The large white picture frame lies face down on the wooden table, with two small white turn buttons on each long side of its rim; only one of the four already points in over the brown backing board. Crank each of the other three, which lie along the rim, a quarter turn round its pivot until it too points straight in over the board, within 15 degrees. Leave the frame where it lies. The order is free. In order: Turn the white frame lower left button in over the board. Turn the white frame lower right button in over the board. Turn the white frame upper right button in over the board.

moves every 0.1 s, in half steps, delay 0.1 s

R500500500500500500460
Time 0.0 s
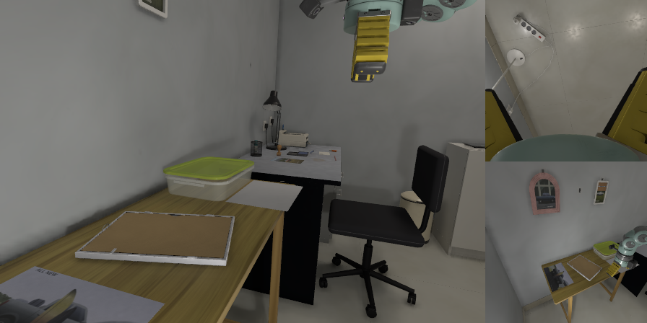C512 R543490351500600499533501594087e581444364

R494500503500494500460
R486502506499484501460e491496497
R468502510499468504500e484484493
R451500516499448507500e472482489
R438500520497436509460e460494492
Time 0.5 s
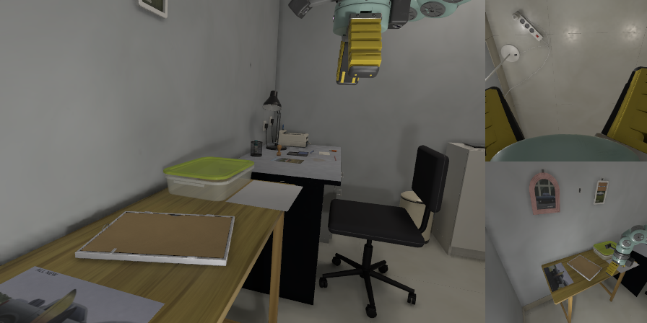C512 R536491353497600498509502600077e577442362

R435506523497434509460e456504496
R435506523497434511460e453520502
R435504523499432513460e451532507
R435504523500432514460
R437504522502432513460e449518506
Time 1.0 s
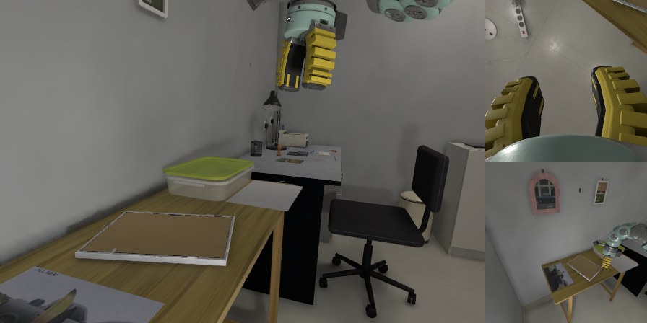C512 R518492360489599493449501586036e564448363

R437504522502434513464e448506505
R435504523503434514500e448508507
R435504523504434516500e448512513
R437504522504434516500e448512516
R437504522507434516500e448504513
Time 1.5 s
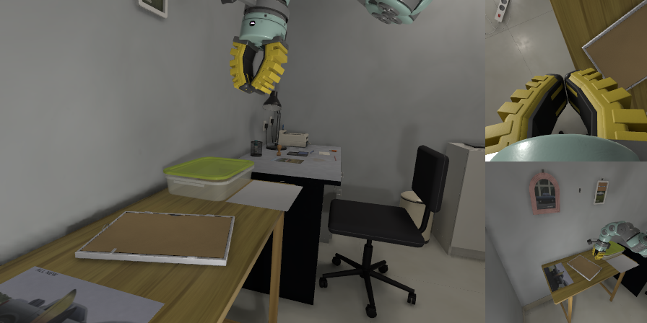C512 R500493366482598487409489541000e549450365

R437504522509434517500e449504514
R435502520507434518500e449508520
R435502523509434520500e449512526
R435502523509434520500e451502524
R437502522510436521500
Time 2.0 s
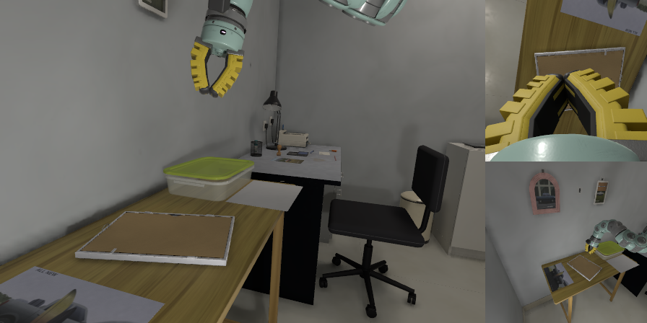C512 R483495372476596483406473480000e535452371

R446500517509448517500
R463500512507464513500
R480498506503480508500
hold
hold
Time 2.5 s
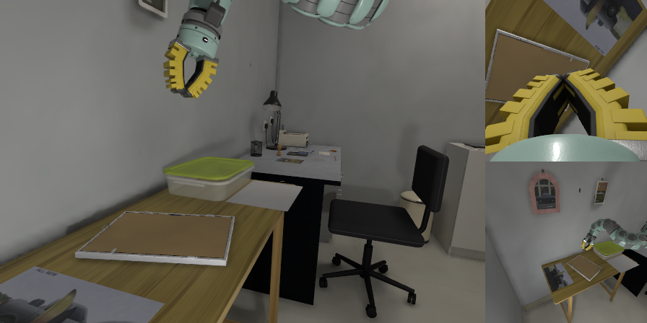C512 R474495375472594481419466452000e528454376

R500500497
hold
hold
R499500499
hold
hold
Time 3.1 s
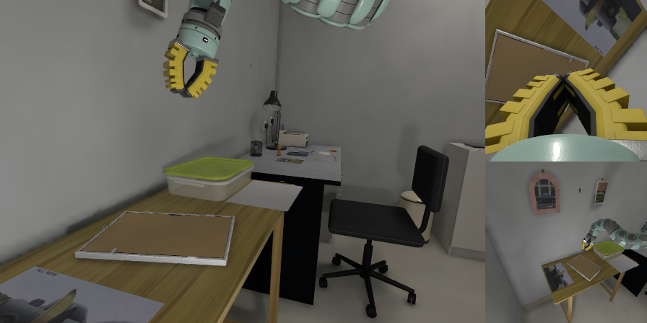C512 R474495374472594480419466453000e528454376

hold
R500502500
R500508500e501506499
R500518500e501516499
R500526500e500526500
R500534500e500534500
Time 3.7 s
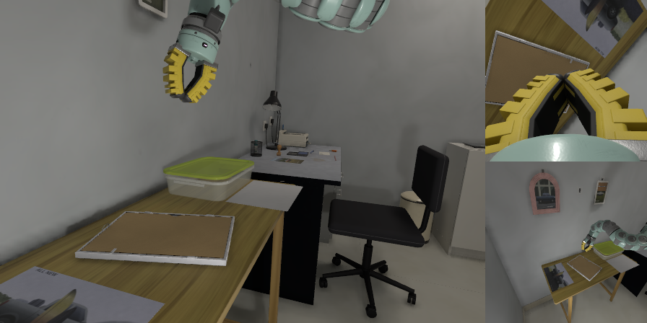C512 R474498374472594480419466453000e528457375

R500540500e500540500
R501548501e501544501
R499548501e501544501
R500546500e500544500
R500544500e500544500
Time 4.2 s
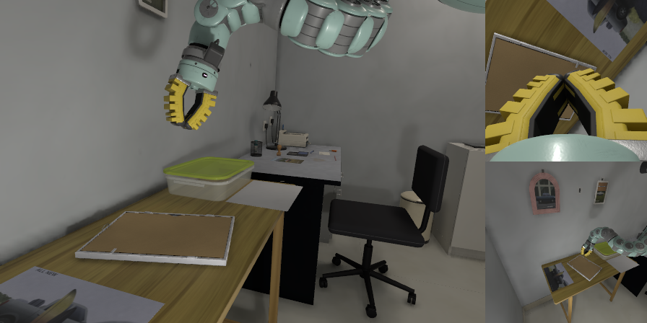C512 R474511374472594481419466453000e528469376

R500542500e500542500
R500542500e500542500
R500542500e500542500
R500540500e500542500
R500540500e500542500
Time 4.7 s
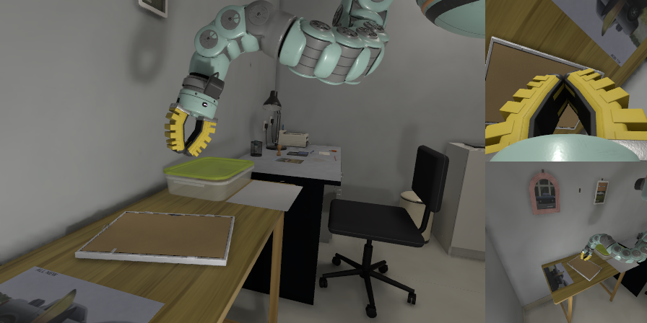C512 R474522375472594481419466453000e528480376

R500540500e500542500
R500544500e500542500
R500544500e500542500
R500542500e500542500
R500538500e500540500
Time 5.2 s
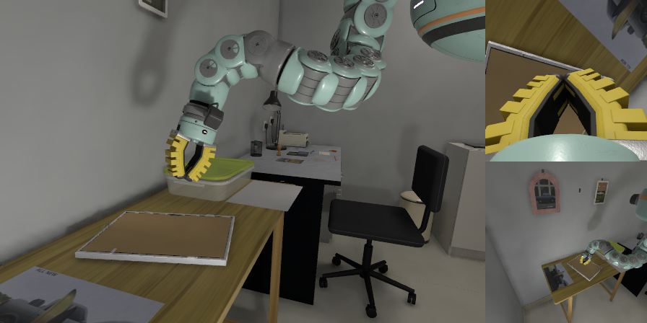C512 R474534375472594481419466453000e528492376

R500538500e500538500
R500538500e500538500
R500540500e500540500
R500542500e500542500
R500542500e500542500
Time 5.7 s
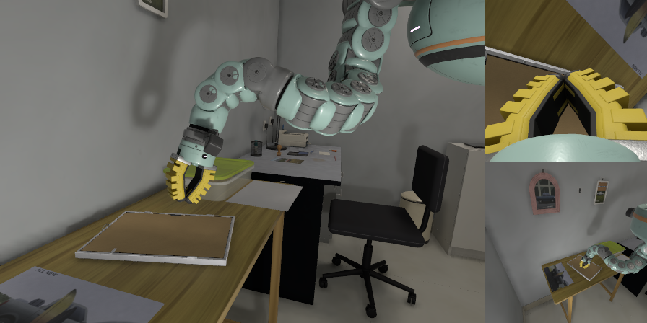C512 R474545374472594480419466453000e529502376

R500540500e500540500
R500538500e500540500
R500540500e500540500
R500540500e500540500
R500540500e500540500
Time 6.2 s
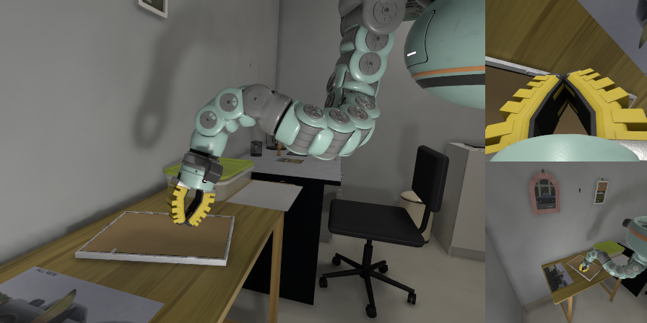C512 R474556375472594481419466453000e528513376

R500540500e500540500
R500538500e500540500
R500534500e499538499
R499526499e499534496
R500518500
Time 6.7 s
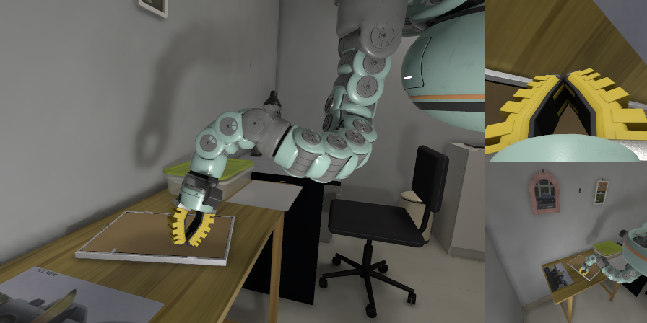C512 R474565374472594480419466453000e528524375

R500510500
hold
hold
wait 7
R500502500
R500506503
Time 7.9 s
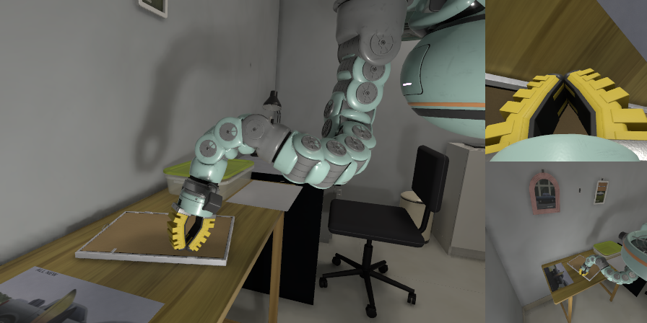C512 R474566374472594480419466453000e528525375

R499510504
R499510504
R500510503
R500510503
R499510504
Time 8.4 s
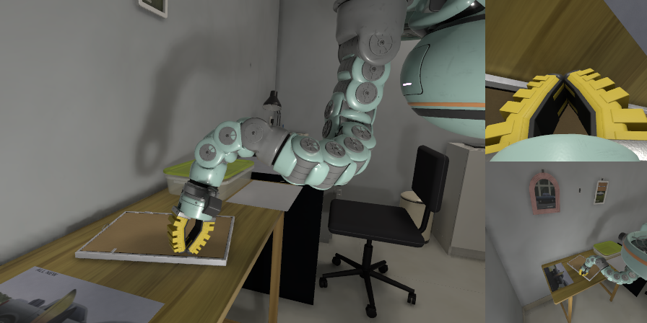C512 R474569375472594481419466453000e528526377

R499510504
R500512503
R500512500
R500510500
R499508501
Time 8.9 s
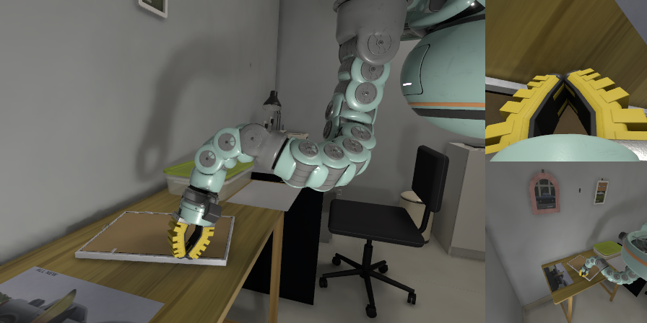C512 R474572376472594480419466453000e528528377

R501506501
R500506500
R501506499
R500506500
R500506500
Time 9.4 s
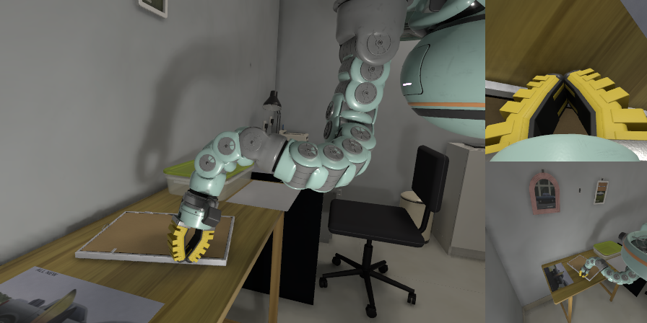C512 R474573376472594481419466453000e529528378

R500500500
hold
hold
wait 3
R500502500
R500506500500504500500
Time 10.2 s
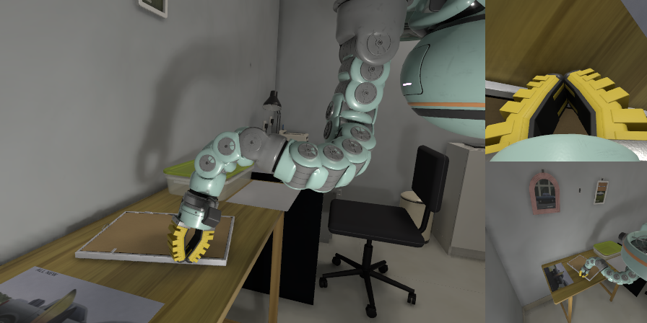C512 R474573376472594481419466453000e529528378

R499506501499514499500
R496506504494526497500
R496506507491538494500
R494504509490546493500
R494504511489550494500
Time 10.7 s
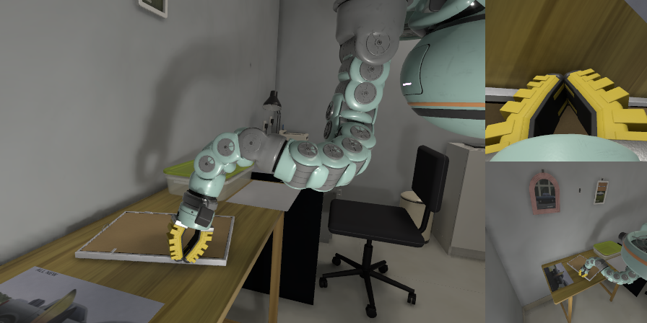C512 R472574377470594483410466473000e528528377

R497504511489552494500
R499506513489552494500e503506503
R500506514489552494500
R502506513487552496500
R503506514489552497500
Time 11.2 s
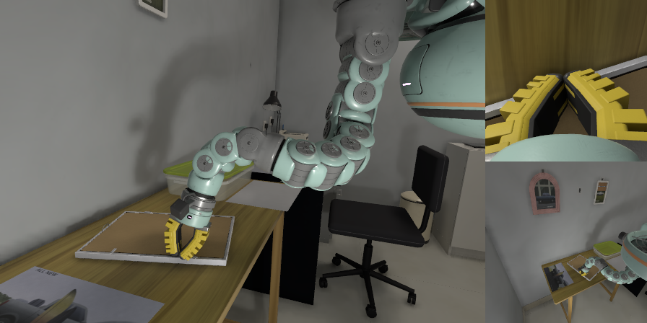C512 R471573381468594488407471521000e528527378

R506506514490552496500e506506500
R506506514489552494500e506508503
R507506513489552497500e507502499
R510506513489552497500e510498496
R511508511489552497500e510506499
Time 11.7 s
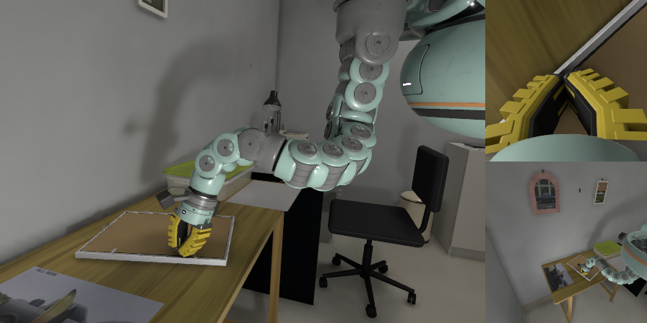C512 R472573385466594493427478564000e530527377

R511508511489552497500e510508499
R514508508489552497500
R514508508487550499500
R514506506490544499500
R513506504493534499500
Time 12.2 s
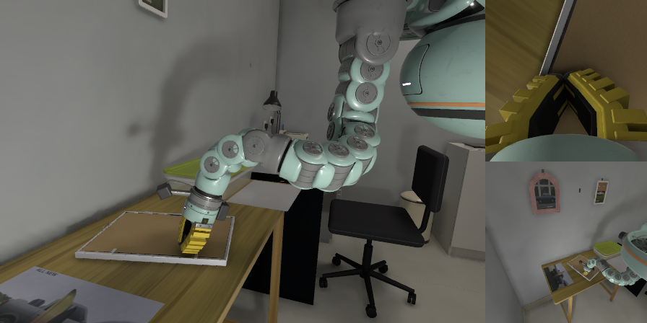C512 R474574388465594498464488592000e532527376

R510504501497520500500
R508500500
R507492499
R504486501
R502482513500504500500
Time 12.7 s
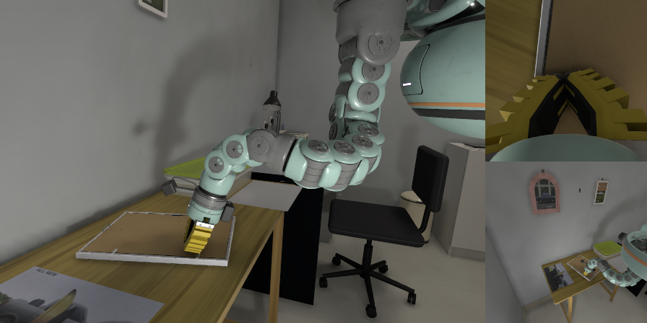C512 R476573388465594501475490596000e533526375

R500482531499512499500
R502484564500522497500
R501486593500532497500
R501490607500536497500
R504496607500536497500
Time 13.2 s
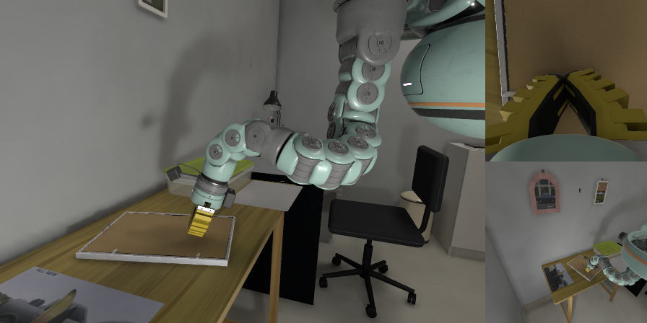C512 R476568404467594506494491599000e528526382

R504498607501536499500
R505502606501536501500
R505506606501534501500
R505508600501532501500
R503506576501526501500
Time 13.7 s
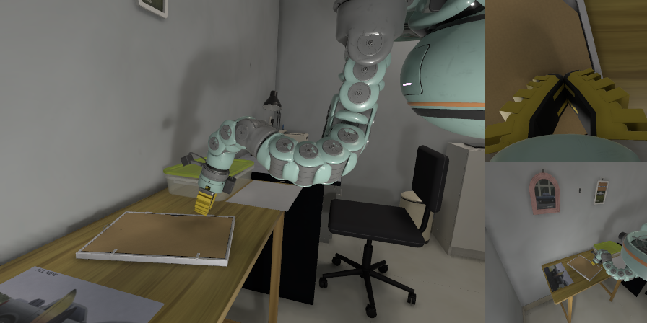C512 R477569433471594517526491596000e521529398

R502504547501516501500
R500502520500508500500
hold
R499500501
hold
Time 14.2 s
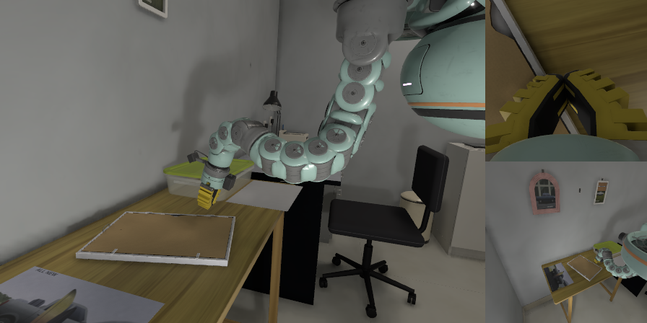C512 R477570442473594520537491593000e519529402

R500502500
R501508501
R501514501
R503516503
R503514500
R503512500
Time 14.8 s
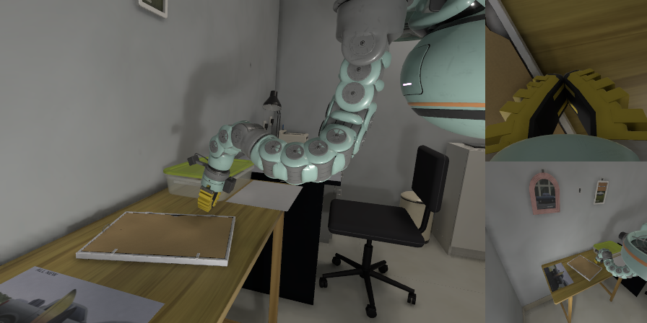C512 R478573443473594520536490593000e520531403

R501510499
R499506499503488500500
R496506496506474497500
R493504493507462496500
R493504490508452494500
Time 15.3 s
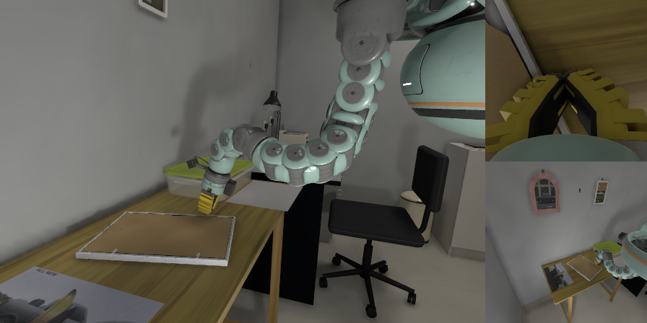C512 R477574442472594519524488596000e521532403

R491504489510448493500
R493504487511448494500e501504501
R496504487511448494500
R496504487511448494500
R498504487513448496500
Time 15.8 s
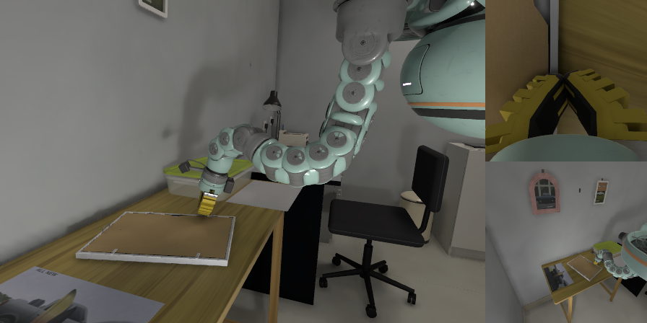C512 R475573439469594514478479595000e521533405

R500506486511448497500
R500506486510448496500
R503506486511448494500
R504506487513448496500
R506506486513448498500
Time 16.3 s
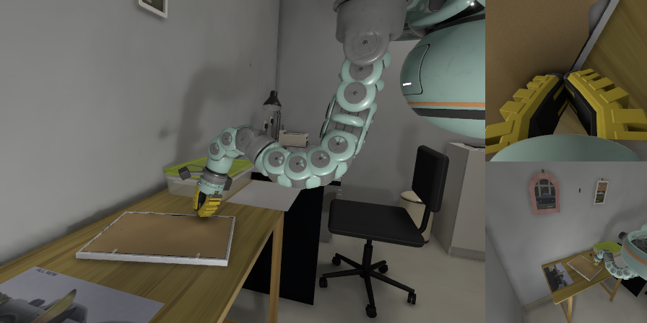C512 R475573435468594509436471572000e524536407

R507506487513448498500
R508506489511446497500
R510506490511446497500e511508508
R510508490511450500500
R508508491510456499500
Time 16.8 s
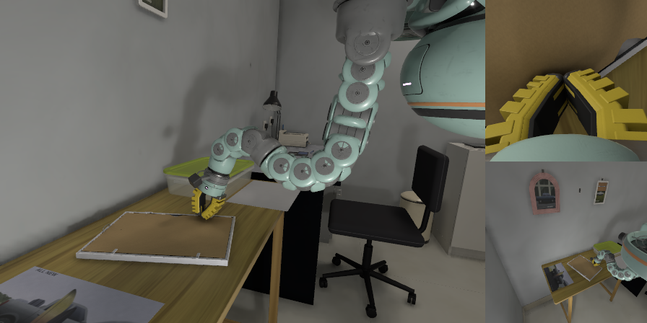C512 R476573432466594504411467531000e527538409

R508506494507466499500
R506502497503480500500
R506498500
R506492500
R503486500
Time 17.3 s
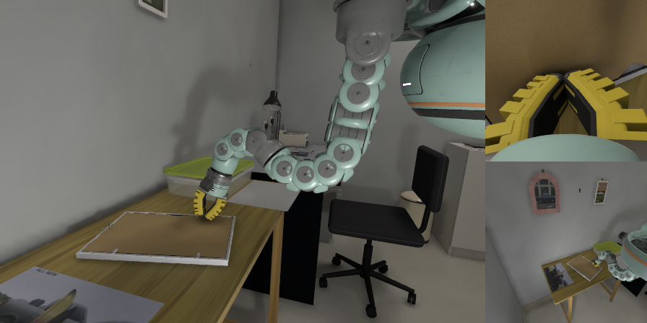C512 R478573431466594501406466511000e528539411

R494480503499510501500
R483476506496522501500
R468464510492540503500
R452452514489558503500e443458486
R444448517486566503500e431442476
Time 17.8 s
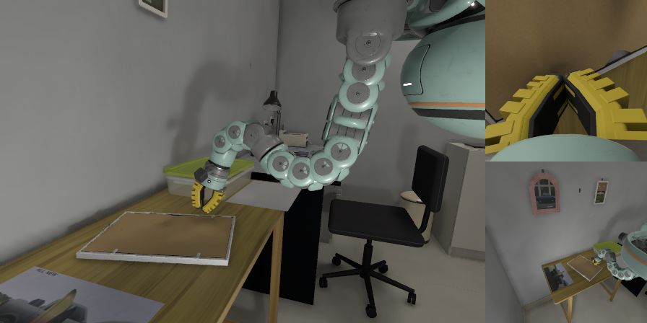C512 R474566432465594504412466533000e521533409

R439450519484568504500e433432476
R439452519484568507500e443430486
R441452517486566509500e453436502
R438452520486566511500
R437454522486566511500
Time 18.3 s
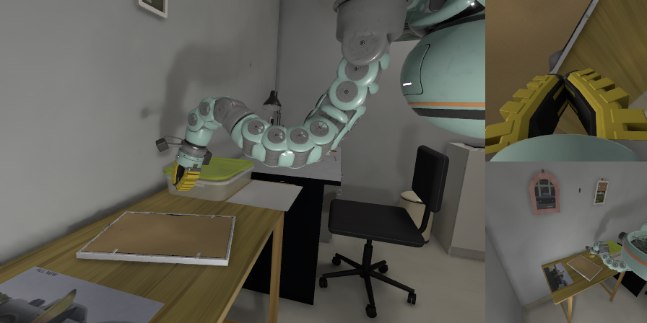C512 R457553437465593512451471582000e505516408

R437456522485566513500
R435456520483566514500
R435460520483566514500
R439464522485564516500
R455474517487550513500
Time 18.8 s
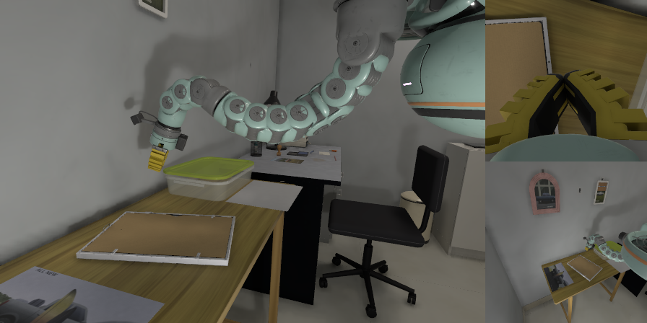C512 R439541443465591521511482598000e495504422

R470484510490530510500
R487494504494514506500
hold
hold
hold
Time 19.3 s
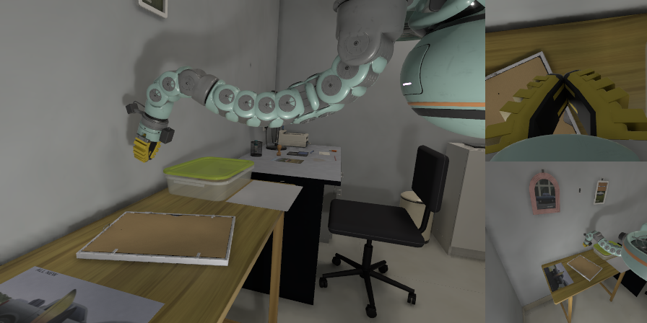C512 R434538445464591523531488594000e492500425

hold
R500502500
hold
R500502500
hold
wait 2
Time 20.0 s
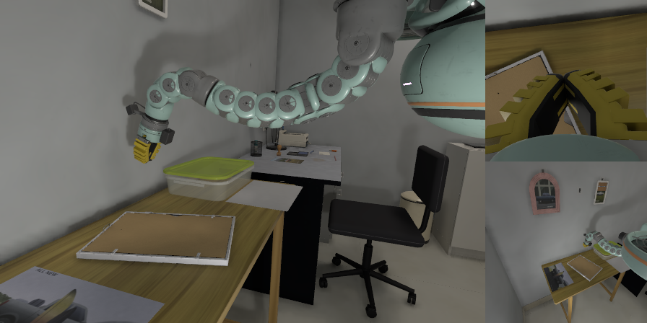C512 R434538445464591523531488594000e492501425

R500504500
R500514500e499512501
R500528500e499526501
R501540501e500538500
R500542500e500540500
R500544500e500542500
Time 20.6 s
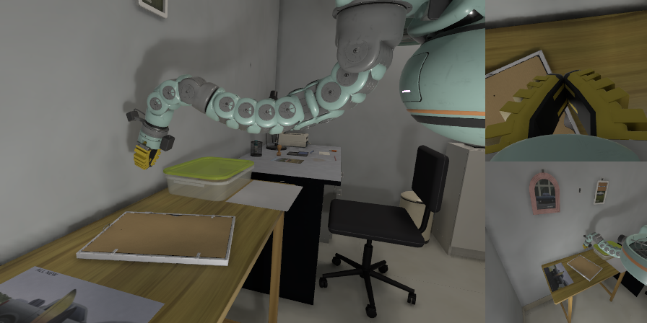C512 R434545445464591523531488594000e492508425

R500538500e500538500
R500534500e500534500
R499532501e499534501
R500536500e499538501
R501544499e500542500
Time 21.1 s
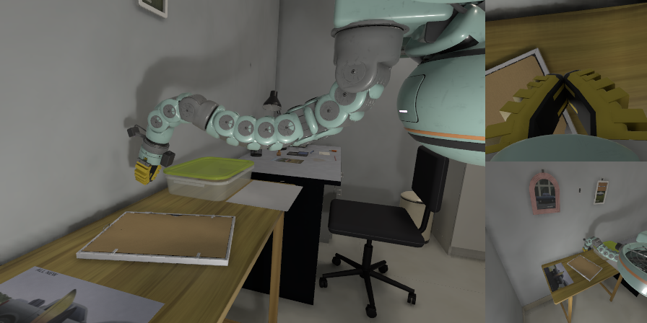C512 R434555445464591523531488594000e492518425

R500540500e500538500
R500534500e499534501
R499534501e500536500
R500536500e500536500
R500532500e499534501
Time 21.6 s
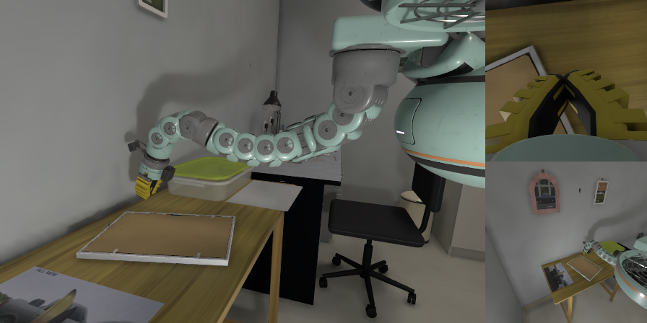C512 R434566445464591523531488594000e492528425

R500522500e499528501
Re496514501
hold
hold
hold
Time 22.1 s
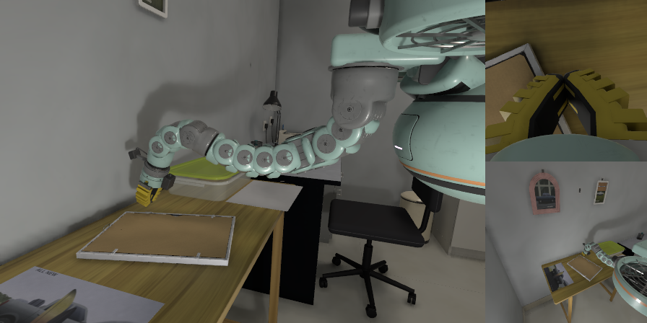C512 R434569445464590523531488594000e492532425

hold
R503510500
R501516501
R503516500
R500512500
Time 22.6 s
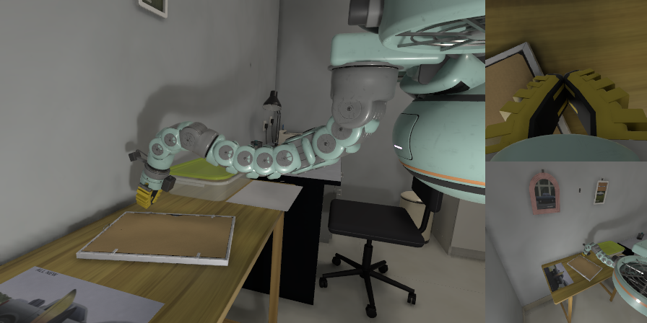C512 R434572445465591523531488594000e492534425

R500510500
R499508501500498500500
R497508497503488497500
R496508496507474496500
R493506493510462496500
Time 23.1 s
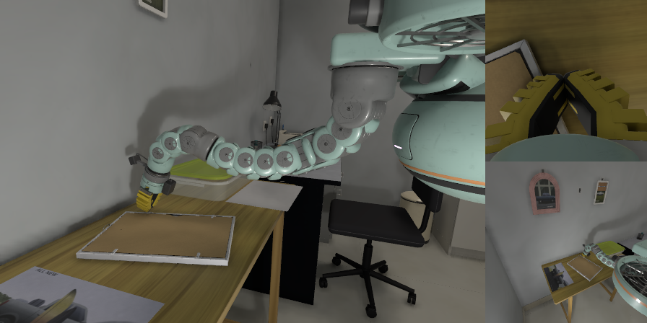C512 R434573444464591522525487596000e493534425

R493504490511452494500
R494504489513448493500
R494506489514448494500
R496506487514448494500
R497504486514448494500
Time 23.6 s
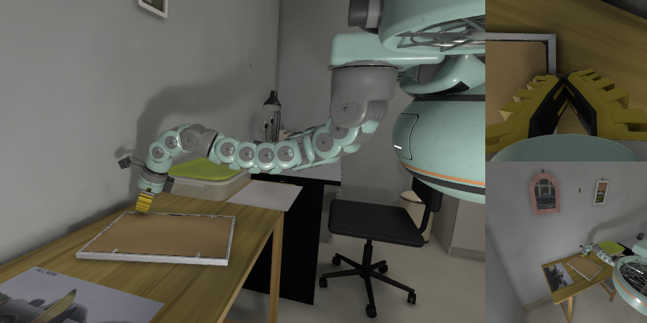C512 R432573442461591516481475595000e493530429

R498504487514448494500
R500504486513448496500
R501506484514448497500
R503506486514448497500
R506506486514448497500
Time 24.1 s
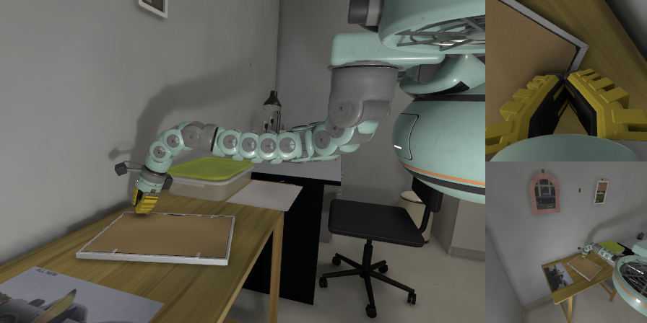C512 R431573438459590509439465571000e495525433

R506506486513448498500
R508506486513448498500
R510506487514448497500
R510506487516448498500
R511506489514450500500
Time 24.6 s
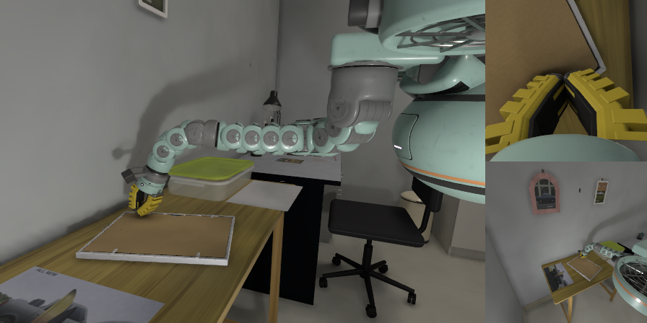C512 R433573435458591502414459530000e496522435

R511506491511456500500
R510506493508466500500
R508504497506480500500
R507500499
R506492500
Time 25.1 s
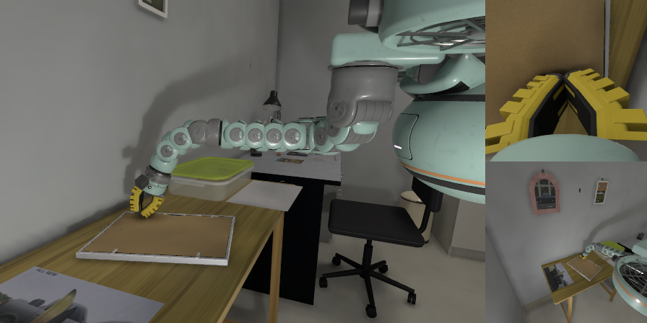C512 R435573433458590497409457499000e498521436

R506486500
R503480500
R500476500499500501540
R501468499499500501540e504510493
R504460499500500500540e503518483
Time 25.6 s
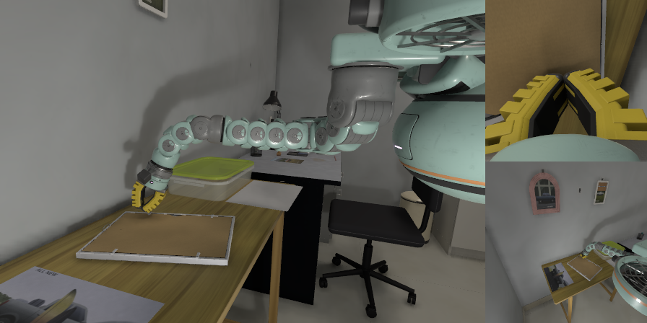C512 R436568433457590497410457499000e499520436

R507458499499500499540e498512482
R510450499501500499540e500502475
R516444498501500499540e498498470
R521440496499500499540e496496468
R523442494499500499540e493490470
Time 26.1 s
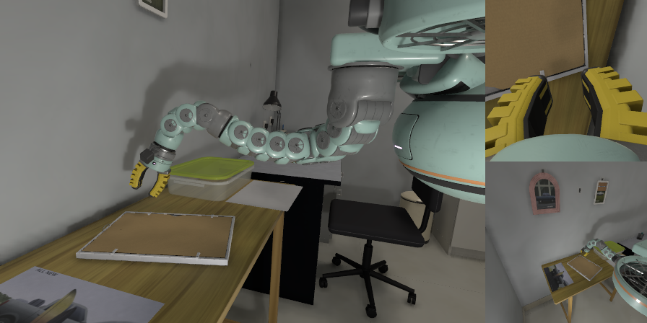C512 R439554432457590497410457500038e500521429

R516454496501500499540e491486480
R508472497501500499536e493488490
R504486499e493494496
R501496499
hold
